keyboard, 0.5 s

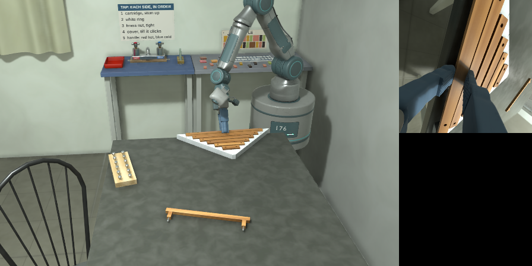R 117 796 1544, 8 84 -54, 13 -54 -83, 21. Base. Camera 1584, 0 46 89, 100 0 0

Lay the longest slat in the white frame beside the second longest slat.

> a1 w2 x21
